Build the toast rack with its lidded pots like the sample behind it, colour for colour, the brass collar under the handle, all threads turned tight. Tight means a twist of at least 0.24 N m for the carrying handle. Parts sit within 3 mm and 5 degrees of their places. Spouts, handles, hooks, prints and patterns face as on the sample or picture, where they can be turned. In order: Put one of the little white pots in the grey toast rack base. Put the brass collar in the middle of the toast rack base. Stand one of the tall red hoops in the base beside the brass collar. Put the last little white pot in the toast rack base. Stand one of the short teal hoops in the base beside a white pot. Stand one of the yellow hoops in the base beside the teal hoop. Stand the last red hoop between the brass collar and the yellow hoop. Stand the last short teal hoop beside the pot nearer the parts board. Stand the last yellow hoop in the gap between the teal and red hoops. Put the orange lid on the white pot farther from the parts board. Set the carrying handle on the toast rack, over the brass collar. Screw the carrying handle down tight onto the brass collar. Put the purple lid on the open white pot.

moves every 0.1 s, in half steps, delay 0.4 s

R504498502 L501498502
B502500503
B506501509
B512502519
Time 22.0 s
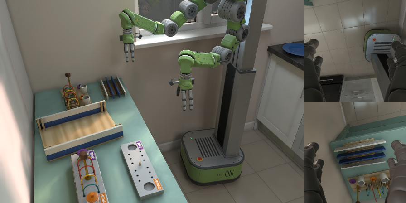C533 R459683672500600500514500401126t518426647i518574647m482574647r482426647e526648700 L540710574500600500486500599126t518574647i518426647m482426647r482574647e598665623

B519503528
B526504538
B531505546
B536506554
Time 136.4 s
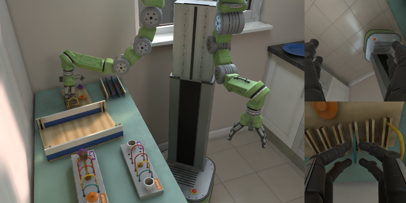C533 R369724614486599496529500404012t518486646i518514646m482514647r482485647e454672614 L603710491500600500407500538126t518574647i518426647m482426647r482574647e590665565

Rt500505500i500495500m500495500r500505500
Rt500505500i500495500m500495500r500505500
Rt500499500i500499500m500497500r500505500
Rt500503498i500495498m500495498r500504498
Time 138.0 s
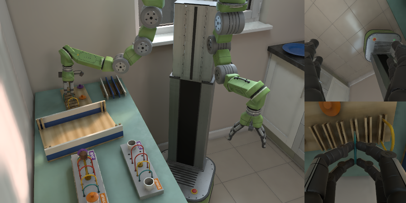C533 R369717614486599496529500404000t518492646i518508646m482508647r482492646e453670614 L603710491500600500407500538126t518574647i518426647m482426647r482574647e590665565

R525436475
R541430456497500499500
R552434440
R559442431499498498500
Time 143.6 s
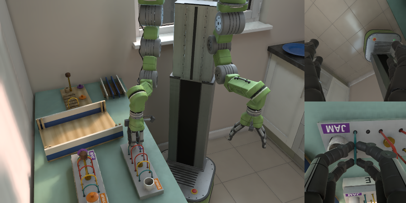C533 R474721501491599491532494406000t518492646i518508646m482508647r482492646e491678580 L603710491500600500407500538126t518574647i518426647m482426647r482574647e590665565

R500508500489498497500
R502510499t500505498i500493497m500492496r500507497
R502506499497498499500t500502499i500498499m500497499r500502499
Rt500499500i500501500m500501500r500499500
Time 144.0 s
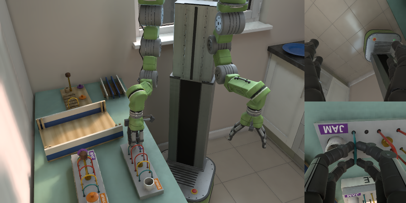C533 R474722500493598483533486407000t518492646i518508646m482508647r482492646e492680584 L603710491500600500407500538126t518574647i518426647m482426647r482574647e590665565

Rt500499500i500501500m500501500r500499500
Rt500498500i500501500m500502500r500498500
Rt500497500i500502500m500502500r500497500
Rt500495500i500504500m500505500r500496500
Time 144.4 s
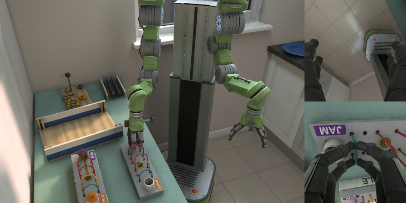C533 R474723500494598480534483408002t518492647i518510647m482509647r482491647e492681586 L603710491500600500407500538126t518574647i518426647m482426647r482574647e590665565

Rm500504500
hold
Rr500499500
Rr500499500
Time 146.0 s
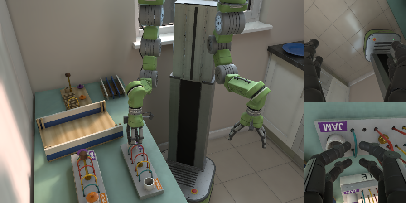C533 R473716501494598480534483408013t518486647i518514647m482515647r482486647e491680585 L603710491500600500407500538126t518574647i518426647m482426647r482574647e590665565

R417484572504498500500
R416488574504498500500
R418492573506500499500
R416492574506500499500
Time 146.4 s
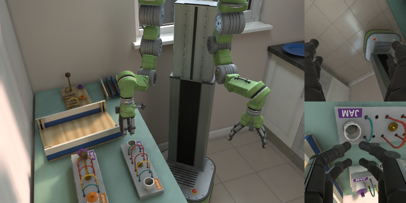C533 R460709512495598482535485407013t518486647i518514647m482515647r482486647e488680589 L603710491500600500407500538126t518574647i518426647m482426647r482574647e590665565

R417494576507498500500
R420494577
R420494577504500500500
R421494578506500499500
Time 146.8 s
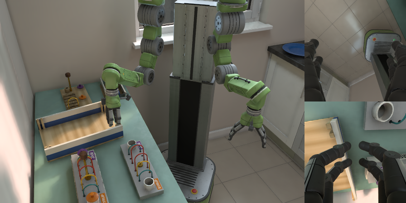C533 R442707528497599485535487407013t518486647i518514647m482515647r482486647e484679594 L603710491500600500407500538126t518574647i518426647m482426647r482574647e590665565

R424494579507498500500
R425496581505498501500
R427494580505498501500
R427494580505500501500
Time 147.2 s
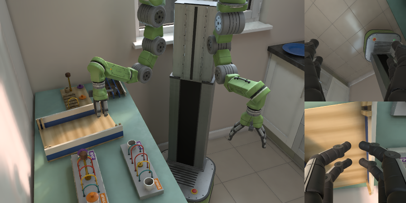C533 R426705545498599488536490407013t518486647i518514647m482515647r482486647e479676598 L603710491500600500407500538126t518574647i518426647m482426647r482574647e590665565

R427494580505500501500
R427494580504498500500
R428496581506498499500
R428496581
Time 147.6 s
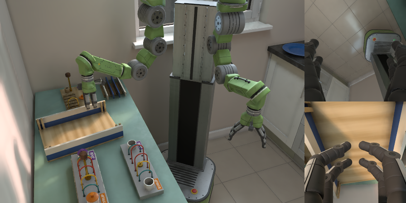C533 R410705562498600492537493407013t518486647i518514647m482515647r482486647e473673600 L603710491500600500407500538126t518574647i518426647m482426647r482574647e590665565

R428496581505498501500
R430500580505498501500
R434510573505498501500
R442520563505500501500
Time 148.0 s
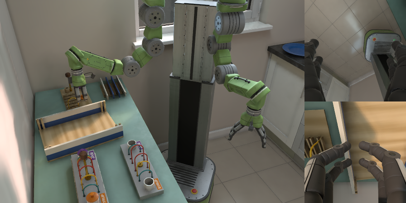C533 R394704580500600495538495408013t518486647i518514647m482515647r482486647e463669603 L603710491500600500407500538126t518574647i518426647m482426647r482574647e590665565

R463532543505500501500
R481536523
R494524509
hold
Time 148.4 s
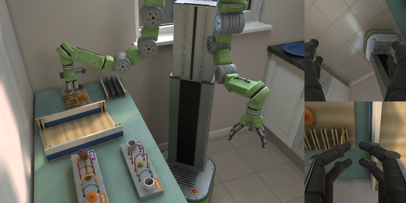C533 R380706596501600498539498408013t518486647i518514647m482515647r482486647e453666607 L603710492500600500407500538126t518574647i518426647m482426647r482574647e590665565

hold
hold
hold
hold
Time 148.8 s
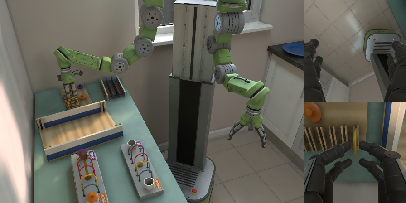C533 R377712599500600500539499408013t518486647i518514647m482515647r482486647e451667608 L603710491500600500407500538126t518574647i518426647m482426647r482574647e590665565

R504498500
hold
hold
hold
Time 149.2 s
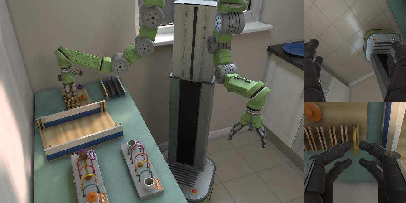C533 R377712599500600500539500408013t518486647i518514647m482515647r482486647e451667608 L603710491500600500407500538126t518574647i518426647m482426647r482574647e590665565

R504514502
R504528502500498500500
R503532501
R503526501
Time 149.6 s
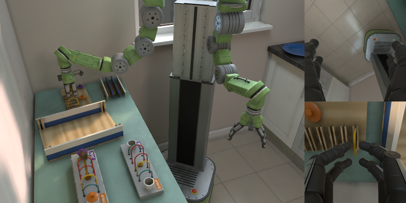C533 R377711599500600500539500408013t518486647i518514647m482515647r482486647e452667608 L603710491500600500407500538126t518574647i518426647m482426647r482574647e590665565

R503516501
hold
hold
Rt500503500i500496500m500496500r500503500
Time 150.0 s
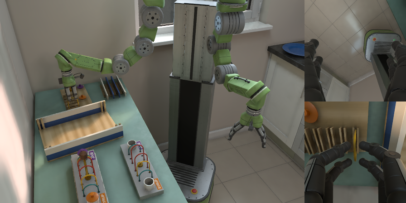C533 R377718599500600500540500408013t518486647i518514647m482515647r482486647e453669608 L603710491500600500407500538126t518574647i518426647m482426647r482574647e590665565

Rt500505500i500494500m500494500r500505500
Rt500505500m500494500r500505500
Rt500505500i500494500m500494500r500505500
Rt500505500i500494500m500494500r500505500
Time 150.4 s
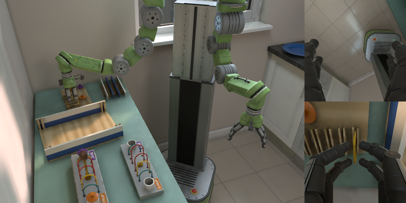C533 R378719599500600500540500408012t518486647i518514647m482514647r482486647e453670608 L603710491500600500407500538126t518574647i518426647m482426647r482574647e590665565

Rt500502499i500497498m500496498r500503499
Rt500505497i500492495m500492495r500508496
Rt500507496i500489494m500489494r500511494
R501496502
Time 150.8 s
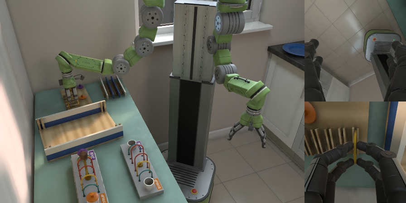C533 R377719599500600500540500408002t518491647i518509648m482509648r482490647e453670608 L603710491500600500407500538126t518574647i518426647m482426647r482574647e590665565

R503484501r500510496
R503472498r500509496
R503466498
R503464501
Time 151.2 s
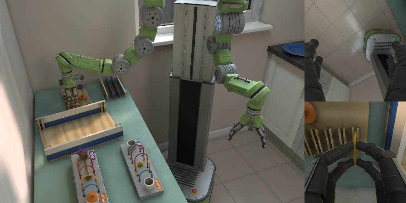C533 R377719599500600500540500408000t518492646i518508646m482508647r482492646e453670608 L603710491500600500407500538126t518574647i518426647m482426647r482574647e590665565

R503478501
R503492501
hold
hold
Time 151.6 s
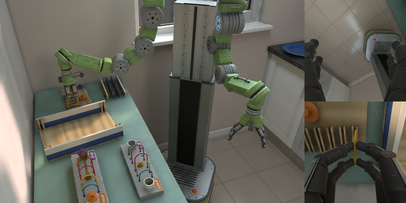C533 R378712598500600500540500408000t518492646i518508646m482508647r482491646e452668607 L603710491500600500407500538126t518574647i518426647m482426647r482574647e590665565

R505478497
R512456488
R528442469
R545440447498502501500
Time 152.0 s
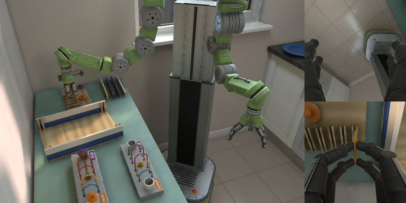C533 R378711598500600500540500408000t518492646i518508646m482508647r482491646e452667607 L603710491500600500407500538126t518574647i518426647m482426647r482574647e590665565

R556448431497502499500
R564458424
R568468419498502497500
R569478418
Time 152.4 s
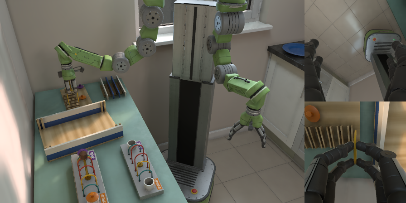C533 R383701591499600499540500408000t518492646i518508646m482508647r482491646e455664605 L603710492500600500407500538126t518574647i518426647m482426647r482574647e590665565

R569486418
R571492417497502499500
R571496417
R572498419496502498500
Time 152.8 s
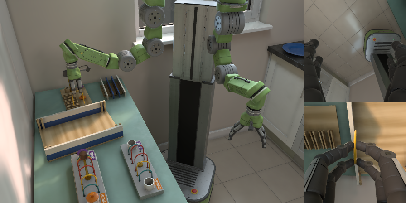C533 R396694574500600498538499408000t518492646i518508646m482508647r482491646e463660600 L603710491500600500407500538126t518574647i518426647m482426647r482574647e590665565

R572498419
R573496420
R576496421499502498500
R577496423
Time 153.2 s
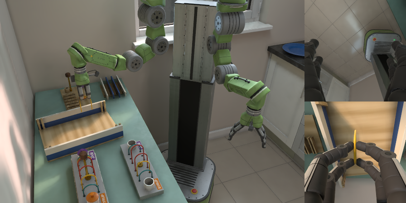C533 R411693556500600497537497407000t518492646i518508646m482508647r482491646e471659596 L603710491500600500407500538126t518574647i518426647m482426647r482574647e590665565

R576494425496502498500
R576492425
R577492427
R577492427497500499500
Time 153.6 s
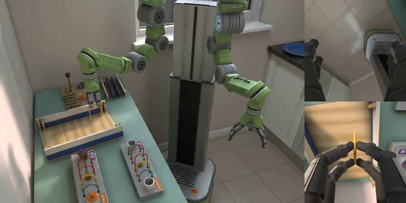C533 R426692538501600497536497407000t518492646i518508646m482508647r482491646e476659591 L603710491500600500407500538126t518574647i518426647m482426647r482574647e590665565

R580492428496502498500
R581492429
R582500431497502499500
R581510432
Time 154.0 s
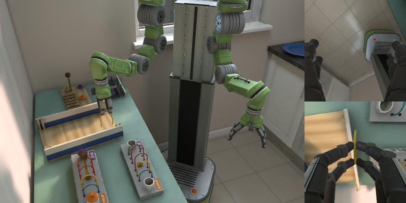C533 R443691521501600496535496407000t518492646i518508646m482508647r482491646e479659584 L603710491500600500407500538126t518574647i518426647m482426647r482574647e590665565

R577528439496502498500
R570544446495502499500
R559560459495502499500
R546570472
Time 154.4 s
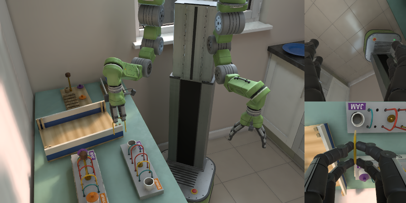C533 R460692505501600495534495406000t518492646i518508646m482508647r482491646e483660575 L603710491500600500407500538126t518574647i518426647m482426647r482574647e590665565

R527568486
R511558495
R503534501
R499512503
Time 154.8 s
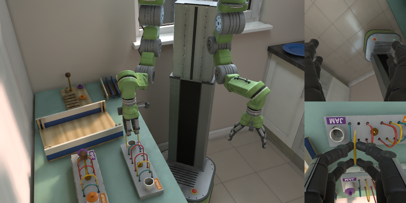C533 R474704495502600493533493406000t518492646i518508646m482508647r482491646e488668570 L603710491500600500407500538126t518574647i518426647m482426647r482574647e590665565

hold
Re500470512
hold
hold
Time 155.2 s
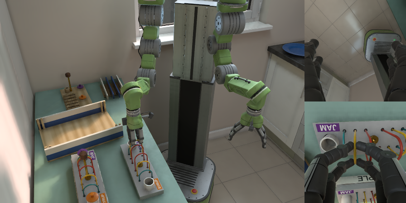C533 R475712494502600492533492406000t518492646i518508646m482508647r482491646e489671571 L603710491500600500407500538126t518574647i518426647m482426647r482574647e590665565

hold
R498498504i500491497m500490496r500510496
hold
hold
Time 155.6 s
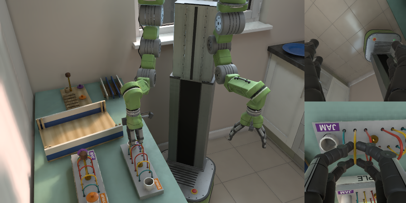C533 R475712494502600492533492406000t518492646i518508646m482508647r482491646e488672572 L603710491500600500407500538126t518574647i518426647m482426647r482574647e590665565

hold
R498502504499500498500
R497506502
R497508502497500499500
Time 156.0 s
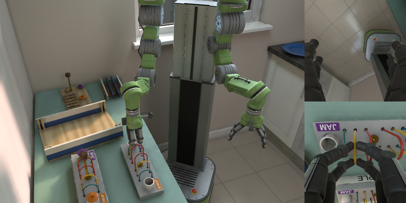C533 R475712494502600492533492406000t518492646i518508647m482508647r482492646e488672572 L603710491500600500407500538126t518574647i518426647m482426647r482574647e590665565

R498508504
R500508504
R499506503
R499506503
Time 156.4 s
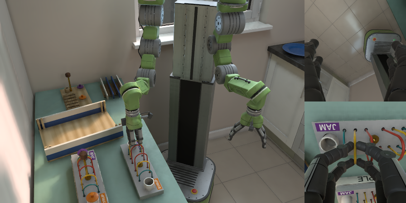C533 R474713494503600491533491406000t518492646i518508647m482508647r482492646e488672572 L603710491500600500407500538126t518574647i518426647m482426647r482574647e590665565

R499506503
R499506503
hold
R499506503i500490496
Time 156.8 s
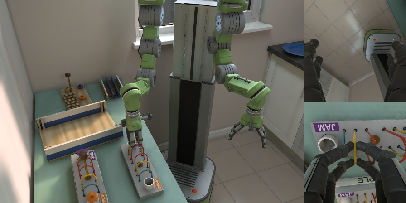C533 R474715494503600491533490406000t518492646i518508647m482508647r482492646e488673573 L603710491500600500407500538126t518574647i518426647m482426647r482574647e590665565

hold
R499504503
R499494503
R500486504
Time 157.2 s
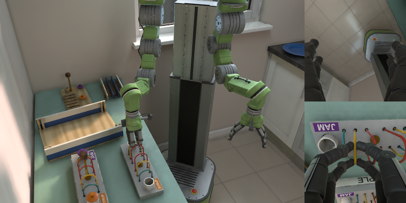C533 R474715494503599490533490406000t518492646i518508647m482508647r482492646e488673573 L603710491500600500407500538126t518574647i518426647m482426647r482574647e590665565

R499486503
hold
hold
hold
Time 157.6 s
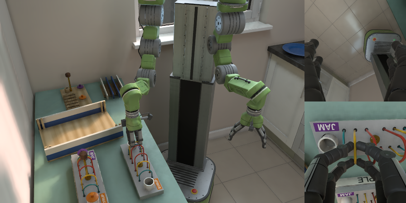C533 R474714494503600491533490406000t518492646i518508647m482508647r482492646e488672573 L603710491500600500407500538126t518574647i518426647m482426647r482574647e590665565

R502500503
R502502503497502499500
hold
R499504503497502499500
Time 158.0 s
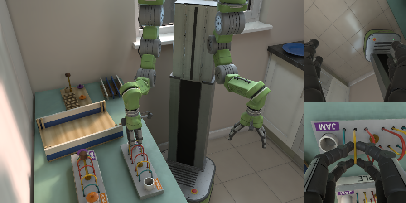C533 R474713494503600491533490406000t518492646i518508647m482508647r482492646e488672572 L603710491500600500407500538126t518574647i518426647m482426647r482574647e590665565

R499504503
R499504503498500501500
R501504502
R501508502
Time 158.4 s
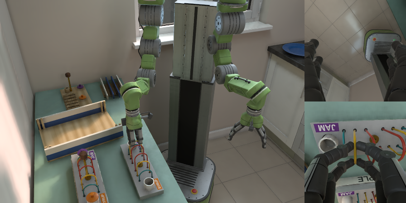C533 R475714494503599489531489406000t518492646i518508647m482508647r482492646e488673574 L603710491500600500407500538126t518574647i518426647m482426647r482574647e590665565

hold
hold
hold
R499498503493500497500
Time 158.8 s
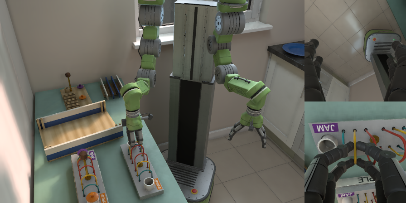C533 R475715494502599489532488406000t518492646i518508647m482508647r482492646e489674574 L603710491500600500407500538126t518574647i518426647m482426647r482574647e590665565

R499500505488498496500
R497500507482496494500
R497500507477496493500
R499502505475496490500
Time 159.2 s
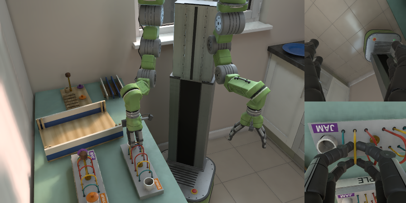C533 R475716494503599487531486406000t518492646i518508647m482508647r482492646e489674575 L603710491500600500407500538126t518574647i518426647m482426647r482574647e590665565

R499504505475496490500
R499504503476496491500i500489495
R498506501479496492500
R501512497
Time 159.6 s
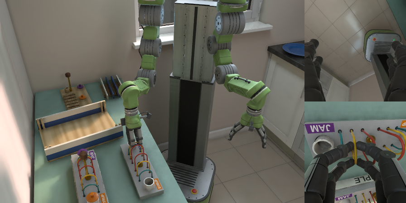C533 R475716494509596472533471410000t518492646i518508647m482508647r482492646e489678583 L603710491500600500407500538126t518574647i518426647m482426647r482574647e590665565

R503514493497498499500t500504499i500491496m500492497r500507497
Rt500501500i500497499m500497499r500503499
Rt500499500i500500499m500501500r500499500
R499502503t500498500i500501500
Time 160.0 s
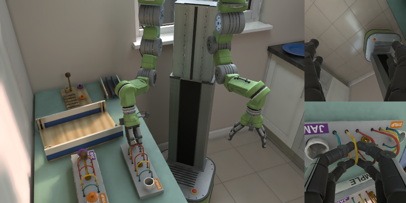C533 R475718494515590460533457416000t518493646i518509647m482508647r482492646e489681590 L603710491500600500407500538126t518574647i518426647m482426647r482574647e590665565

R499502503t500497500m500501499r500498500
Rt500497500i500502500m500502500r500497500
Rt500497500i500503500m500503500r500496500
Ri500503499m500504500r500498500
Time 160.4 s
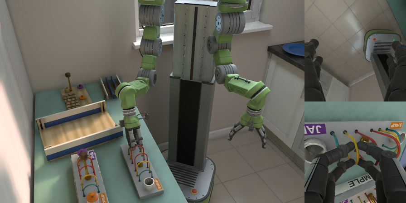C533 R475719493515590460534457416003t518492646i518511648m482510647r482490646e489681589 L603710491500600500407500538126t518574647i518426647m482426647r482574647e590665565

Rr500499500
Rt500499500
hold
Rt500499501
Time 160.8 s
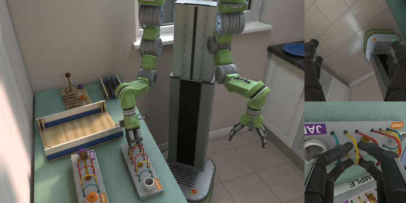C533 R475719493515590460534457416009t518488646i518513647m482512647r482487646e489681589 L603710491500600500407500538126t518574647i518426647m482426647r482574647e590665565

hold
Ri500499500m500499500
hold
R499496503
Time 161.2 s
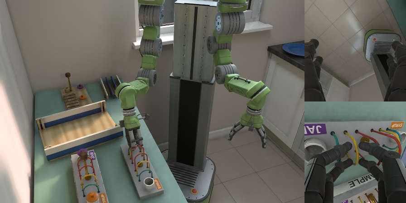C533 R475719493515590460534457416011t518487646i518514647m482514647r482487646e489681589 L603710491500600500407500538126t518574647i518426647m482426647r482574647e590665565

R498488508
R496476512
R492466514
R486460516501500502500
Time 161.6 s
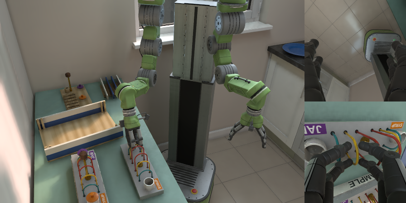C533 R475719493515590460534457416011t518487647i518513647m482513647r482487646e489681589 L603710491500600500407500538126t518574647i518426647m482426647r482574647e590665565

R467462527503504505500
R445466540504506507500
R426474552505508509500
R415484561505510511500
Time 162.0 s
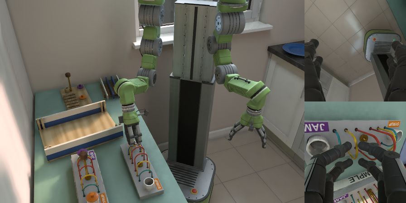C533 R473712496514591460534458416011t518487647i518513647m482513647r482487646e489680590 L603710491500600500407500538126t518574647i518426647m482426647r482574647e590665565

R412492563505510511500
R411496566506510510500t500498500i500502500m500502500r500497500
R411498566506510510500t500494500i500506500m500506500r500494500
R411502566506510510500
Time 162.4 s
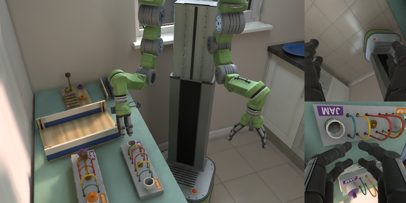C533 R459707506506592462531462413010t518487647i518513647m482513647r482487646e487680593 L603710491500600500407500538126t518574647i518426647m482426647r482574647e590665565

R414502566507510512500
R416504570507510512500
R417504572506510510500
R419504575506510510500
